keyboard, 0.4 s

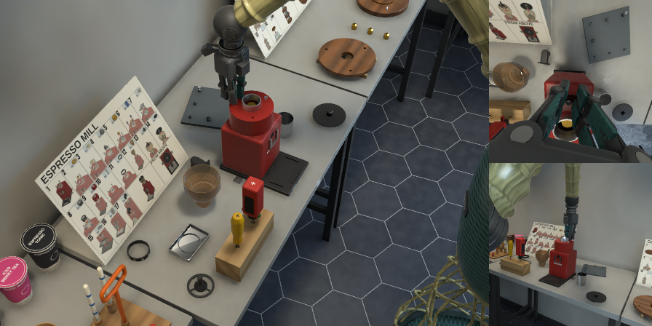R -38 1205 1303, 0 100 1, 66 -1 75, 17. Base. Camera 1452, 0 75 66, 100 0 0

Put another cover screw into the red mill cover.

> a1 r11 w1 q1
